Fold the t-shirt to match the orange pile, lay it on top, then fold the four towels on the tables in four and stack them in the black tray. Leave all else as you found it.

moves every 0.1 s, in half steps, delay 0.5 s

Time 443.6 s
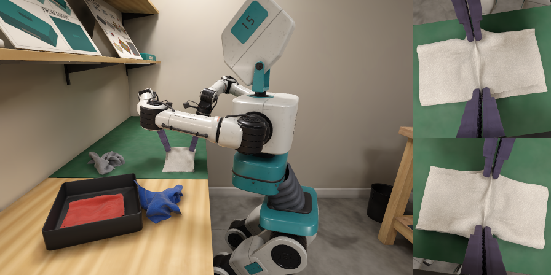C517 R484595504473596499497500600002e529524575 L457596504534594500503499400004e457538432

R498454503500494500500 L497454496500492500500
R495452504500494500500e513478501 L497452498500492500500
R495454504500492500500 L495452497500492500500
R494456506500492500500 L494454499500492500500
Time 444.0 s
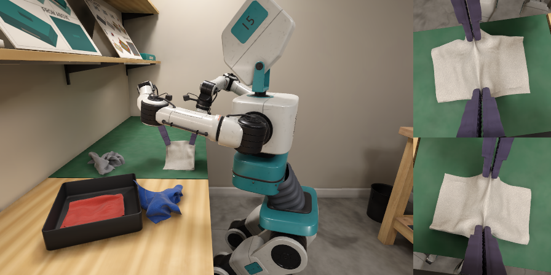C517 R483587505473596499496500600002e531520574 L457587503534594501504499400004e458534432

R493460508501490498500 L494460499500490500500
R492462509503486499500 L494462499502486501500
R488464514503478502500 L490466501503480502500
R485466519505474503500 L489468503505474503500
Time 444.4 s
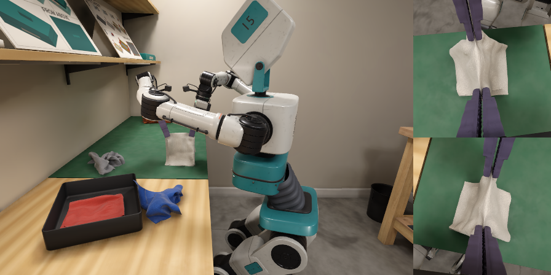C517 R483577505473596498491500600002e533516574 L456577503534594503509500400004e459530432

R479470525507472504500 L485468506505470503500
R476472530508472502500 L484470505507470504500
R472474534508472502500 L483472506507472504500
R472476534507472504500 L483476506505472503500
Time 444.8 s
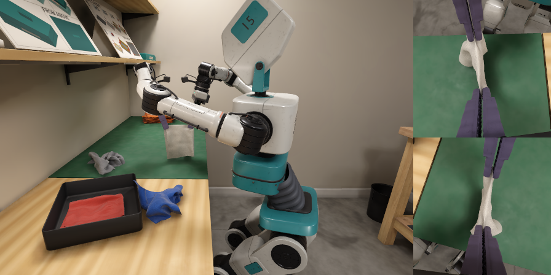C517 R481568507473596496483499598002e535514575 L455568502533594506517500402004e460525432

R472478534505472503500 L485478506506472501500
R473478533505472503500 L488478505508472502500
R474478529507472504500 L492480507507474504500e502482471
R478480527508474507500 L494482506506474506500
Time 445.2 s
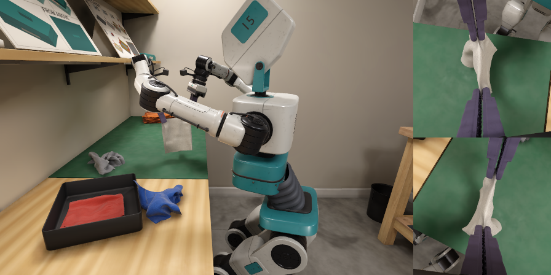C517 R477561512472596495463494593002e536514576 L452561503529594516537505407004e460522427

R481484526507474508500 L496482507505474507500
R479486525505474507500 L494484506505474507500
R480486523506476506500 L496486507505476507500
R480486523506478506500 L496486507505476507500
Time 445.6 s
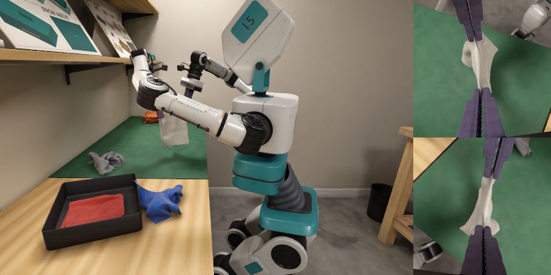C517 R472556519472596493446491584002e537516577 L449556505523594525554509416004e459520421

R481486522505478507500 L498486508506478506500
R482488520505478507500 L498488508506478506500
R483490518505480507500 L498492508504480505500
R486492517504482505500 L500492509504482505500
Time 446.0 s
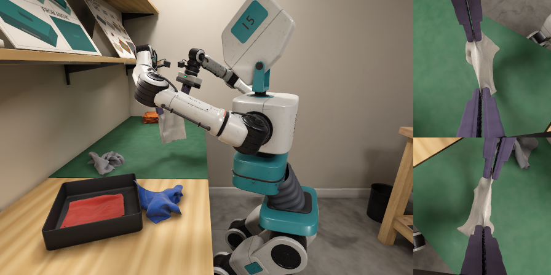C517 R466552525469595491430483569002e538517578 L448552506512593534570516431004e460516416

R486492517504482505500 L500492509504482505500
R487494515504484505500 L501492507504484505500
R488494514504486505500 L501494507503486504500
R490494510503488504500 L502496505503488504500
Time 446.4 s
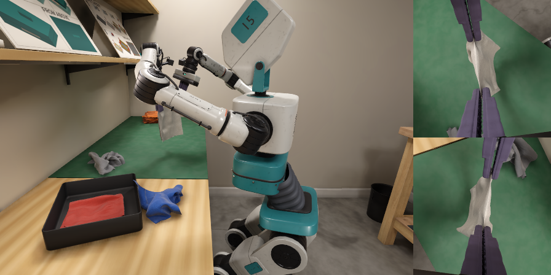C517 R463549529466594489421478557002e538518579 L447549508502592538579522443004e461513413

R494498506 L501498503501492503500
hold
R500500500
hold
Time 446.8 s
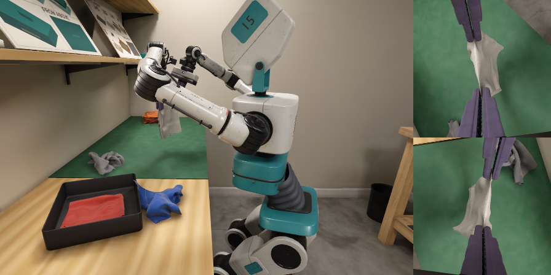C517 R459547534464592487414473543002e538519580 L447547510492591541586527456004e462511412

R500500500500498500500 L500500500
hold
hold
hold
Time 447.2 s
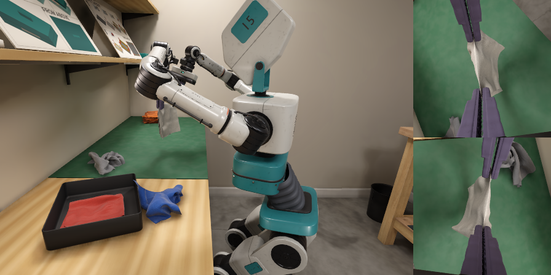C517 R458546535463592486412471538002e538520580 L447547511488590541588529462004e463510412

hold
hold
B500500501
B500500507
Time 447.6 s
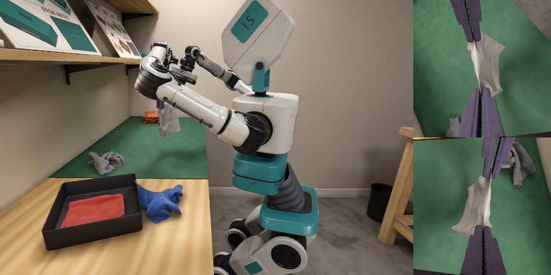C517 R458546535463592486412471538002e538520580 L447547511488590541588529462004e463510412

B500500518
B500500530
R499500497 B500500540
L499500497 B500500550
R499500497 L499500497 B500500558
B500500565
B500500571
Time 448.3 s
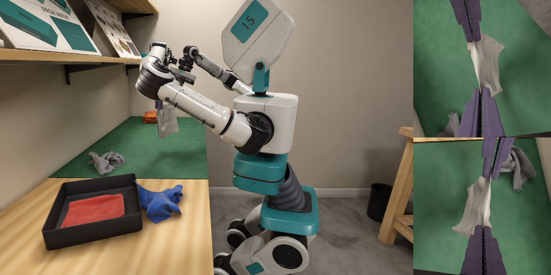C517 R456546533464592485411471536002e535520579 L446547508487590541589529464004e464510409

B500500575
B500500577
L501500498 B500500577
R500498500 B500500577
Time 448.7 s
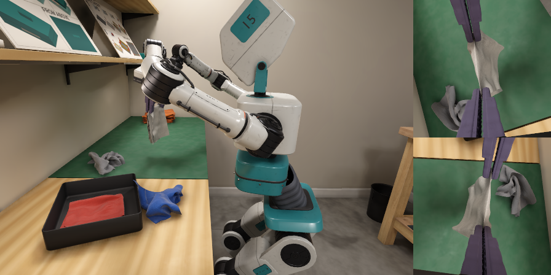C517 R445547512467592479406471520002e518520573 L439547486480590538593529479004e472510395

B500500574
B500500569
B500500563
B500500556
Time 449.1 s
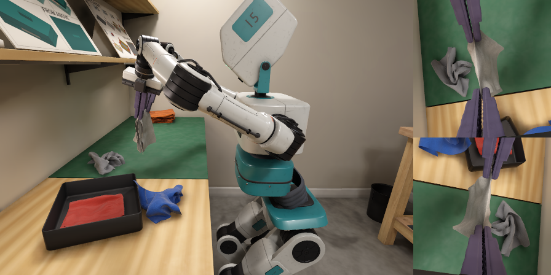C517 R436547483473592472404471498002e493520559 L436547456472590533596529501004e489510375

B500500548
L499500502 B500500538
R501500503 B500500527
B500500516
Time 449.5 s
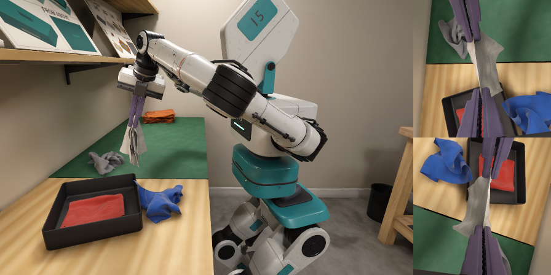C517 R434546457478592468407471479002e473520540 L440547431466590527594529520004e510510360

R498500503 L498500503
hold
hold
hold
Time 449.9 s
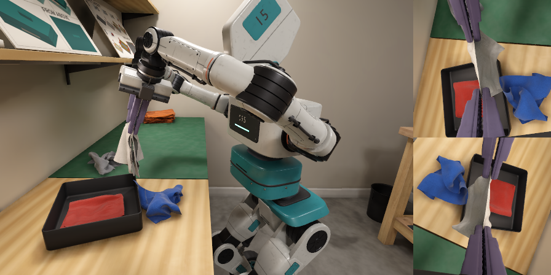C517 R436546436484592465411471465002e462520525 L446547411463590521589529535004e525510352

hold
hold
hold
hold
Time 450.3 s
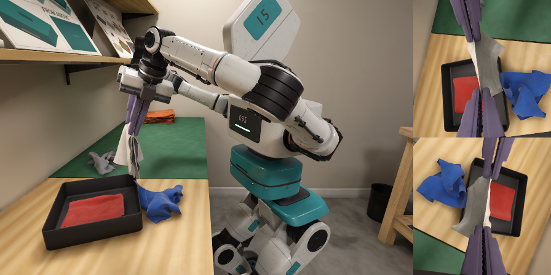C517 R436546434484592464412471463002e460520523 L446547409462590520589529536004e528510352

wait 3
R494502494498500503500 L494502494498500503500
R488502489497500510500 L488502489497500510500
R485504485496500511500 L484502484496500511500
R484504484495500513500 L483502481495500513500
R480504482494502515500 L479504479494500515500
R478504481494502515500 L478506478494500515500
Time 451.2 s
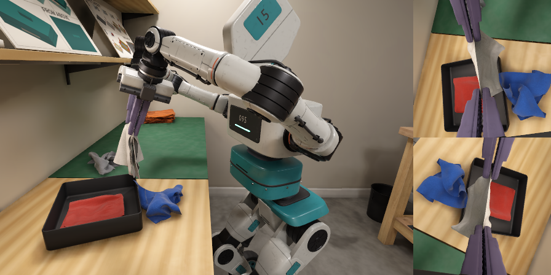C517 R436546434484592464412470463002e460520523 L446547409462590520589529536004e528510352

R475504479494500515500 L476504477494502515500
R473504478493500517500 L472504477493502517500
R472506475492502518500 L470504476494500519500
R470506476491502520500 L469504473493500521500
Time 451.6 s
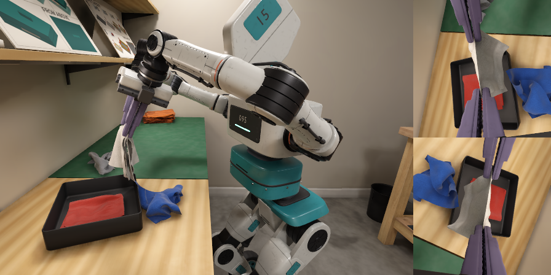C517 R433547430476589461415461465002e460521523 L443548406454587517586538535004e529510350

R468506475491500520500 L467504473491500520500
R465506473491500520500 L465506473491502520500
R463506472490502522500 L461506471492502523500
R461506471490502522500 L459506470492500523500
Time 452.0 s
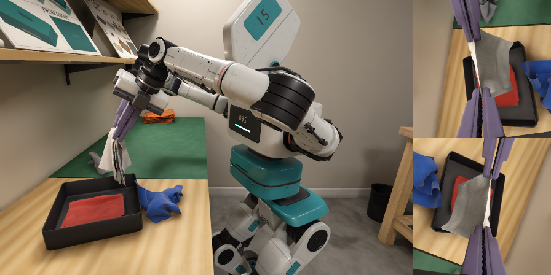C517 R427548426465583457420450467002e459522523 L437549401444582513581550531004e531512347

R457506471492500518500 L456506468494500519500
R450506470495500513500 L450506467495500513500
R442506465496500511500 L443504463496500511500e485512506
R434506463496502511500 L435506461496500511500e480510512
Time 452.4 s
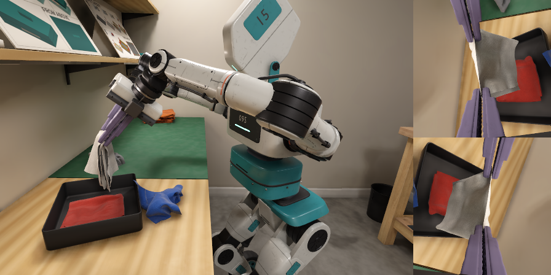C517 R420550420453574452428436472002e458525523 L429550395432573509572564527004e533515343

R430506461497500510500 L430504461497500510500e473516515
R426504461495500509500 L427506459497500510500
R425504462494500510500 L426506461497498510500
R426506463496500511500 L427506462496498511500
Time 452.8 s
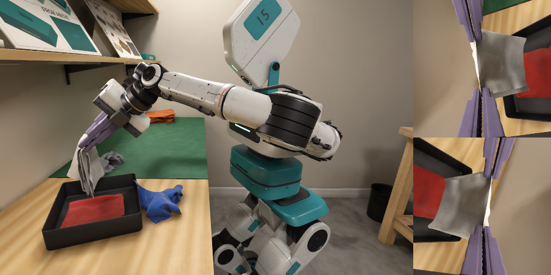C517 R409551413444565449437427476002e457528520 L419551388424564507564573524004e532519342

R432506466496500511500 L434504466496500511500
R440508469497500510500 L441506470496500511500
R451508477497502510500 L452508475497500510500
R463508484495502509500 L464510482495498509500
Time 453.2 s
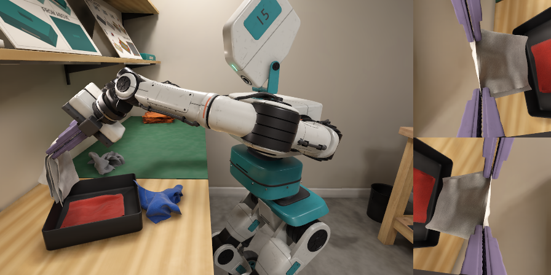C517 R394552405440560447442422478002e456530511 L403553379419559505558578522004e527523345

R478510490496500507500 L478510490496498507500
R490514497497500505500 L490514497497500505500
R500522500499500502500 L498522499501500503500
R503530502 L503528499
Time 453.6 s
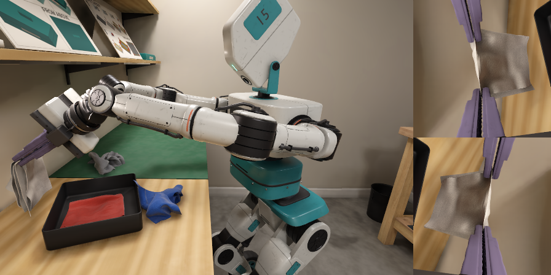C517 R381554398436555446447418479002e456533501 L391554373416554504553582520004e520528351

R503532502501500498500 L506534501501500498500
R505534503502500497500 L508534502500500496500
R507532504502500497500 L508530502500500496500
R509528505502500497500 L508526502502500497500
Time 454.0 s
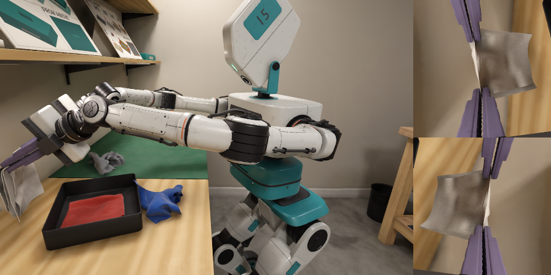C517 R376556396433550445451415481002e456536498 L385556371413549502549585518004e517531353

R511522504503500495500 L511524504503500495500
R515520506503500490500 L515520506502500492500
R518518508503500490500 L519518506503500490500
R522516510504500493500 L523516508503500490500
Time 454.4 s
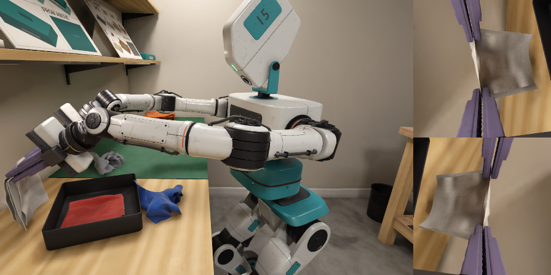C517 R377563396434551445450416481002e455539499 L386563371414550503550585519004e518534351

R525514509504500493500 L525514509502500492500
R526514510502500492500 L526512507502500492500
R525512509502500492500 L525512509503500495500
R524510511503500495500 L525510509503500495500
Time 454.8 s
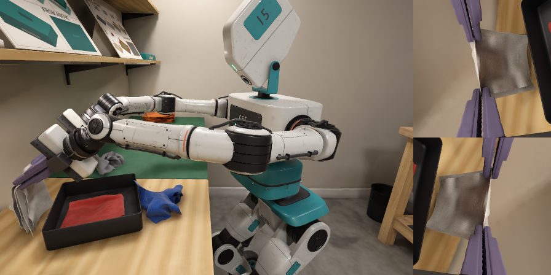C517 R379569397437555446446418479002e455541500 L389569372416554503553582520004e518535350

R523508508503500495500 L523510508501500494500
R518508508 L518506508503500495500
R510504506502500497500 L511504504
R503502502
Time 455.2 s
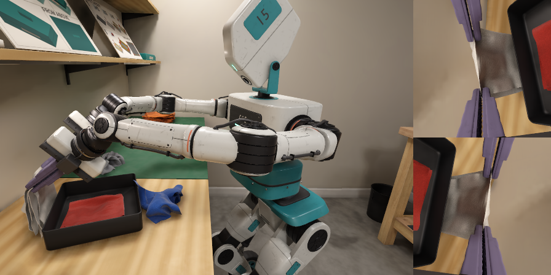C517 R385572399440560447441422478002e455541503 L395572374420559505559578522004e520535348

hold
hold
hold
R510504503501500498500e500494504 L510504503499500497500
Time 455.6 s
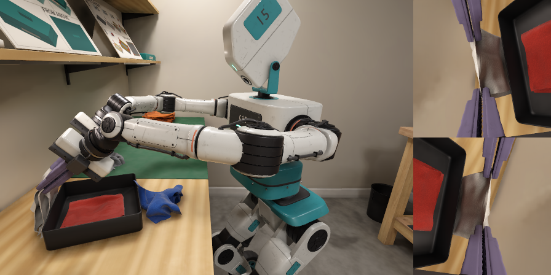C517 R390574401442563448439424476002e454541505 L399574376422562506562575524004e522534346

R518508508503500495500e501490507 L519508506501500494500
R525510509502500492500 L525510509502500492500e507492495
R528512511502500492500 L526512510502500492500e507488495
R532516513503500490500 L532514513503500490500
R533520514504500489500 L534520512504500489500
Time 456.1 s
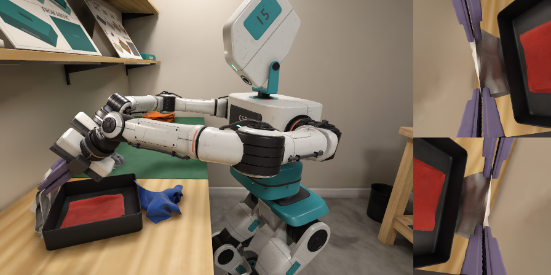C517 R390574401443564449438425476002e454540505 L399574376422562506562575524004e523534345

R536522513506500490500 L536520513504500489500
R538522514506502490500 L540522515505500487500
R540524515505502487500 L540522515505500487500
R541526516505500487500 L540526515505502487500
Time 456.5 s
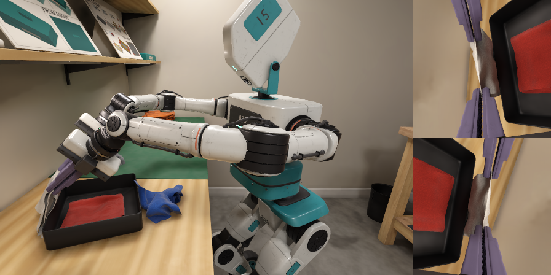C517 R395576403446567449435428475002e454539508 L404576378425566507565572524003e524532344

R541528516504500489500 L541530516505500487500
R541530516504500489500 L541530516504500489500
R541532516504500489500 L541532516503500490500
R541534516504500489500 L542536515503500490500
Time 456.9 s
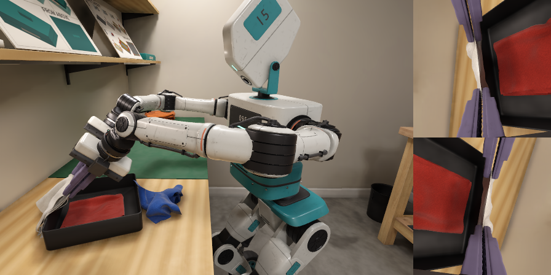C517 R403580406451573452429434473002e454540510 L412581381431572509571565527003e527532342

R540534515503500490500 L541534514503500490500
R536532513505500491500 L536532513504500489500
R530528512505498491500 L532528513503500490500
R526524510502500492500 L527526508502500492500
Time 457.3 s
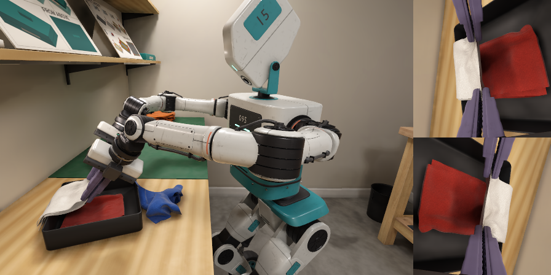C517 R412587409457578454424442472002e454541513 L421586384437577512576558529003e529533340

R523522508501500494500 L523522508503500495500
R518518508503500495500 L519518506503500495500
R517516507503500495500 L517514507501500494500
R513514505502500497500 L513512505
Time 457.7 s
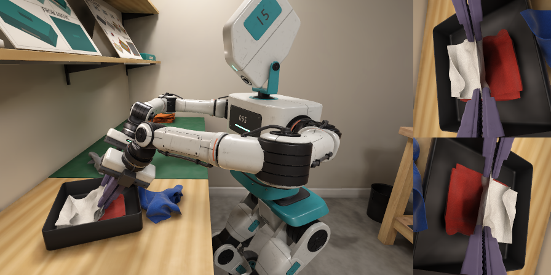C517 R420594412463582457420448470002e454543516 L430594387443581514580551530003e531535337

R509510505502500497500 L511512504502500497500
R508508502 L508510502
R506504501501500498500 L503504502501500498500
R502502501 L502500501
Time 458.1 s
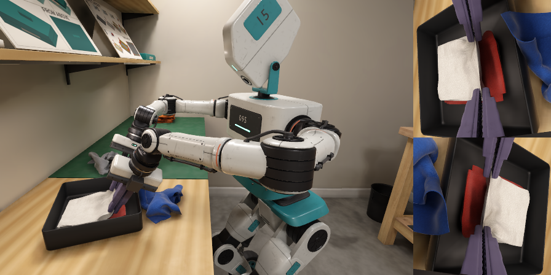C517 R425599414467585458418453469002e454545517 L435599389447583515582547531003e533536336

hold
hold
hold
R500500500500500500514 L500500500500500500513
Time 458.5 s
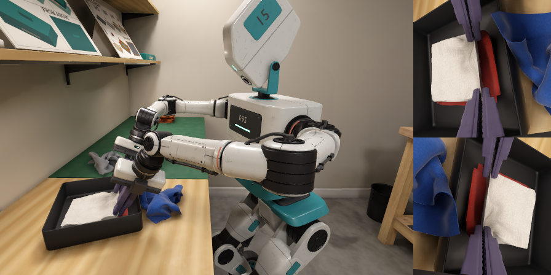C517 R427601415469586459417455469002e454546518 L437601390449584516584545532003e533537336

hold
hold
hold
hold
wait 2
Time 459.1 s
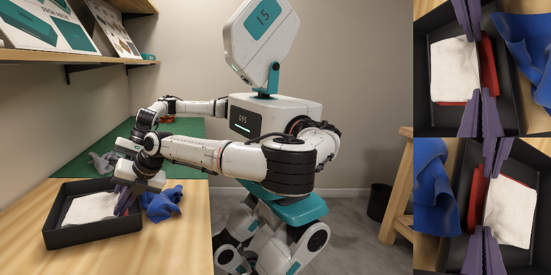C517 R428601415469586459416455468002e454546518 L438601390449585516584544532003e533537336

R501498503 L501496498
R504494505 L503494499
R503490506 L504490500e505486498
R503488506 L505490498e505488498
R503486506 L506486497
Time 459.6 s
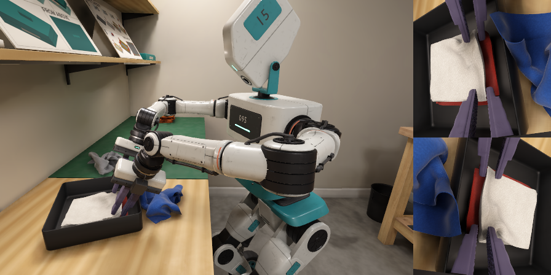C517 R428601415469586459416455468016e454546518 L438601390449585516584544532016e533537336

R504484505 L509484496
R505480503501500498500 L511482497501502498500
R505478503505500496503 L511480497503502495503
R504472500507502492500 L509474491504500493500
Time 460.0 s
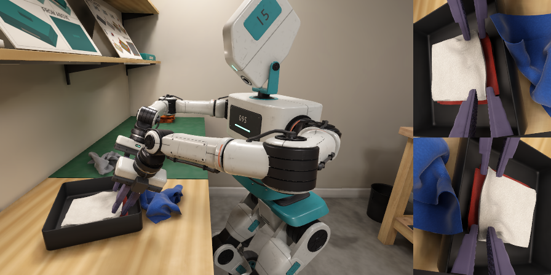C517 R428600416469586459416455468016e455545519 L438599390449584516584545532016e533536336

R504466497508502491506 L509470489506500490505
R505462498510502490500 L511468485507500488500
R505464498512502491503 L513468485507502488503
R505468498510502490500 L516468484506502490500
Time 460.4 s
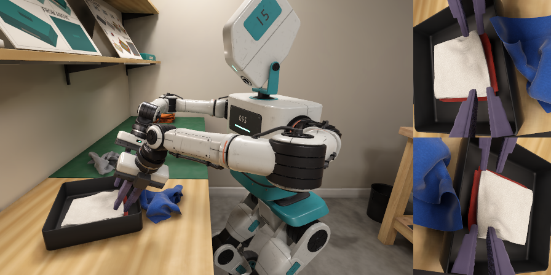C517 R429596417470586459416456468016e455544519 L440597389450585516584544532016e535534335

R508474498510502490504 L517466482506500490504
R512480500511502488500 L521468482509500489500
R513484501511502488504 L525470484512502491504
R518490501511500488500 L530474483512502491500
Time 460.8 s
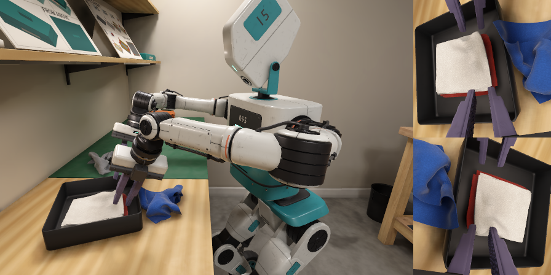C517 R431588417476591466413465467024e455539515 L443589387457588521587535533024e536532334

R521492503511500488503 L532474484512502491503
R521492503510502490500 L533474482512502491500
R524492502510502490503 L534478485511502492503
R523494504510500490500 L536480486508502493500
